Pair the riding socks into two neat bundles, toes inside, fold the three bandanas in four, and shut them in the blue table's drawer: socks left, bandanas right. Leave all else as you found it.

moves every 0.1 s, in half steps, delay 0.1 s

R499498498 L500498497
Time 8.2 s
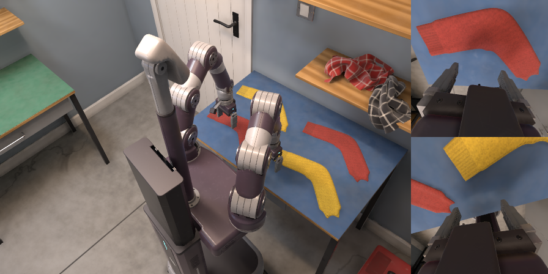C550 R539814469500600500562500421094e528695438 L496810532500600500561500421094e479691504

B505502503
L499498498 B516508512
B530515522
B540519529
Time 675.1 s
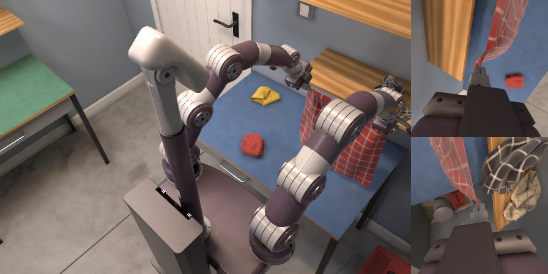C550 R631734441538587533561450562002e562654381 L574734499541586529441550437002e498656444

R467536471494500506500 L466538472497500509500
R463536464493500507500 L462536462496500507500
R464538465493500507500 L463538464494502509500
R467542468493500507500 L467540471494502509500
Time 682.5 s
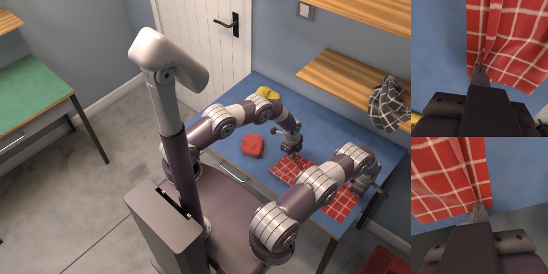C550 R628826432511599509570486570008e586717398 L569826488512599507428513432014e524717458

R509500511 L510502510
R510498513 L511496511
R513498513 L510498515
R517498517 L511500520
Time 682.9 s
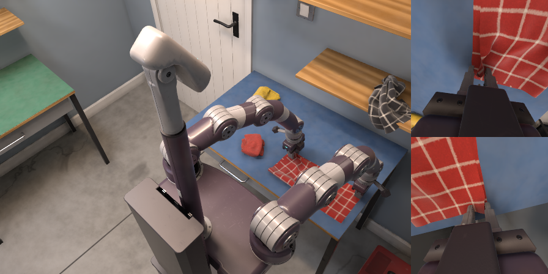C550 R631827435510599509570487570026e586721398 L572827491511599507427513432026e524721458

R519504521 L514504525
R520504522 L514506528
R511502514 L507502518
hold
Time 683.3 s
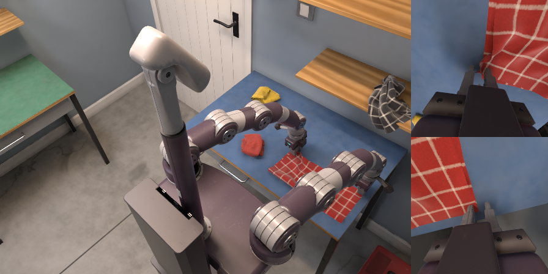C550 R635828439510599508570487570026e586729398 L575828496511599507428513432026e523728460

hold
hold
hold
hold
R497476497500500500507 L496476499500500500507
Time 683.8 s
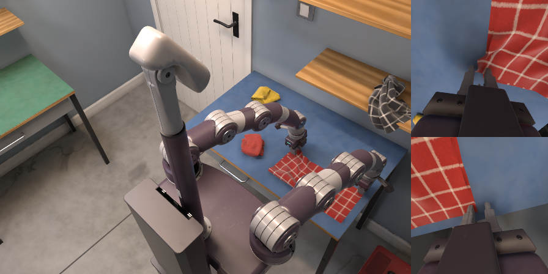C550 R635828439511599509570486570026e586729398 L575828496511599507428513432026e523728460

R497452497500500500515 L494454500500498500515
R497438497501504501500 L492444506499494499500
R496438496501508504500 L486446506497488500500
R491442489499512507500 L479456507496480501500
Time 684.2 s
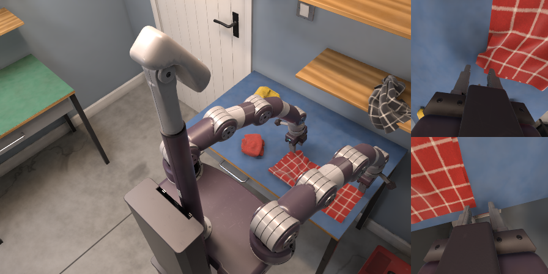C550 R635818439510599509572486568041e587716398 L573819497512599507430513430041e523716461

R487450482499518510505 L473468507492472503505
R486454472501520510500 L465476507490468501500
R483460463501520510500 L459478507492468503500
R477466455500520511500 L452480506492468503500
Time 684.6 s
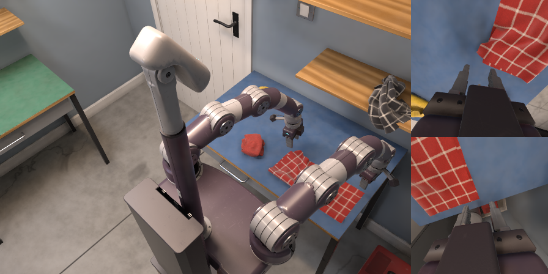C550 R633808434505599509581491559046e587704395 L567813498510599504446508416046e520709463

R476470448500518511503 L445484505492470503503
R475478445500518511500 L445490505493472501500
R477484446501516510500 L446494506493474501500
R480492458500512508500 L456496505494480503500
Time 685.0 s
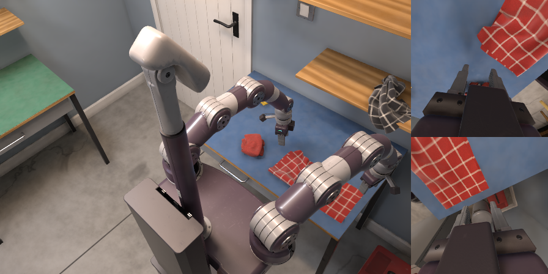C550 R628803423499600509588497547049e588695389 L556810500508600500466503406049e515702467

R486496469500508506500 L467498502496488501500
R493498485 L484498502499494501500
R497498494499502501504 L494498500500498500504
hold
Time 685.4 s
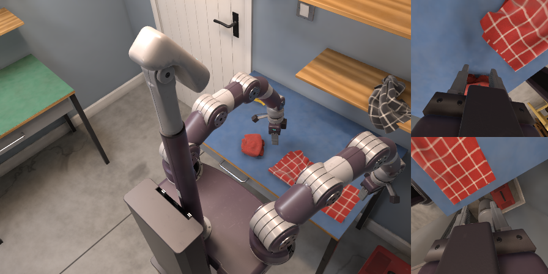C550 R626802418496599510591499542049e589693387 L551810500507600498474500403049e513701468

R497498500500500500497
L499498499500500500497
hold
hold
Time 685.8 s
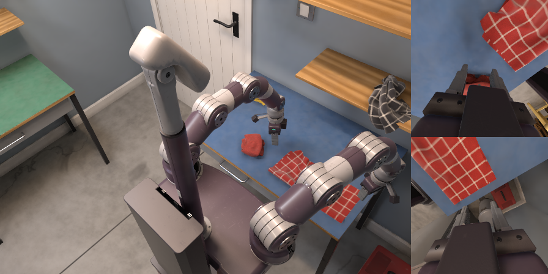C550 R626802418496599510591500542050e589693387 L551810500507600499474500403050e513701468

R487498510500506500500 L486492503500498500500
R475498520500516500500 L475484509500496500500
R461498531499524499503 L463476512500494500500
R451498541499528499500 L456472516499492501500
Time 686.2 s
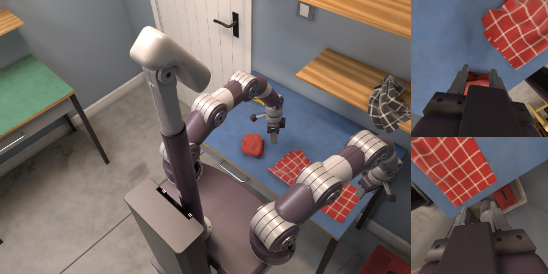C550 R623802421497599510594500535051e586691390 L548808502507600499476501403050e511697469

R447498546499530501495 L455472517499492501500
R447496546499530501500 L455474517500492500500
R448498544500530500500 L458476514500492500500
R448498544500530500500 L461476514500492503500
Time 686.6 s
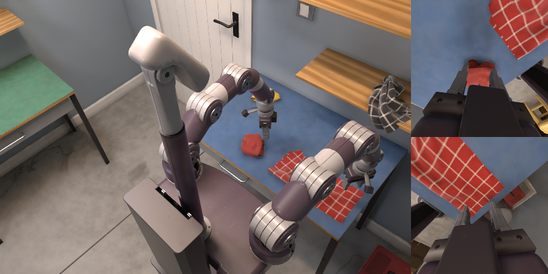C550 R611802431499600509599500512048e579689398 L538802505508600499482500402050e505691471

R447498546500530500500 L462478516500490503500
R447498546499530501500 L463480514500490500500
R447500546499530501503 L466482514500492500500
R445500547500530500500 L468486510499494501500
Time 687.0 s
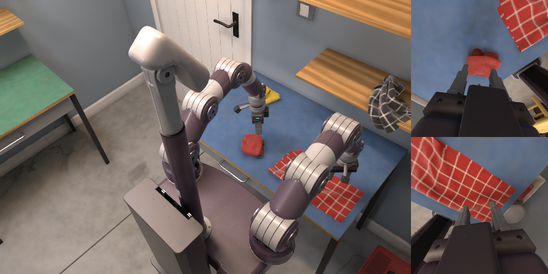C550 R600802441501600508599500489049e571689405 L530798509507600499489500401050e500686473

R442502550499528499495 L470486510499494501500
R440504550497526500500 L473486510
R437508553497526500500 L473488510501496501500
R435512554497528500500 L475488509
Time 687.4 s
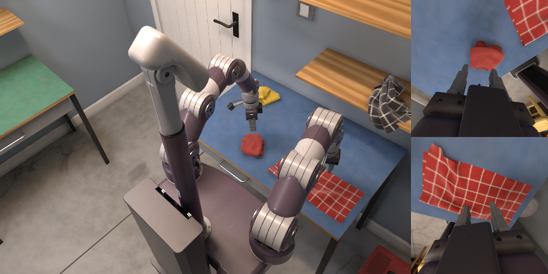C550 R587803453503600506595499469046e562691413 L524795511507600499493499400050e496684474

R437514556499528499500 L475488509500496500500
R435518554500526500500 L477488509500496500500
R438522551499526501500 L479490507500496500500
R442524550497528500500 L480492509500496500500
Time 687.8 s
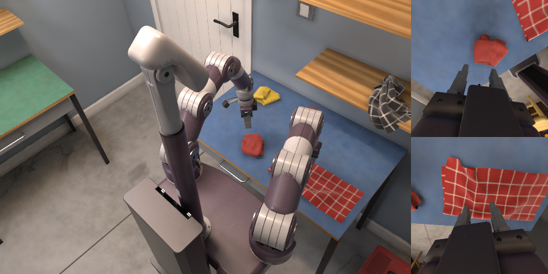C550 R573807465505600503586497450046e552699420 L519793514507600499496500400050e492682475

R448526544499528499500 L482492507500496500500
R454528539500526500500 L483494509501496501500
R462534533500522500500 L486496509
R469540529500516500500 L489496509500498500500
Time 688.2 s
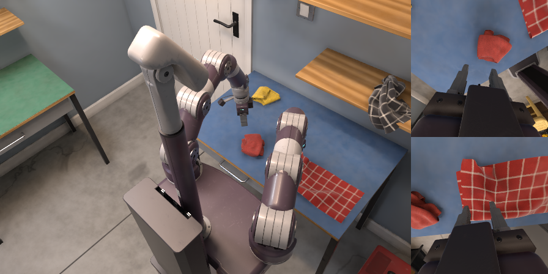C550 R562813475506600499574495433046e545711425 L514792516507600500499500400050e490682476

R476550521500508500500 L490496507
R483554517 L492498506
R489548509 L494498503
R494534503 L496498501
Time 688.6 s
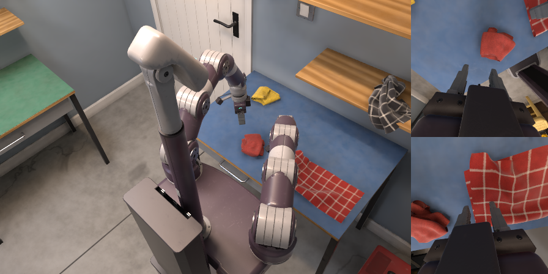C550 R557824480506600498570494429046e542727426 L512792518507600499499500400050e489682477

R499516501
hold
hold
R501498496
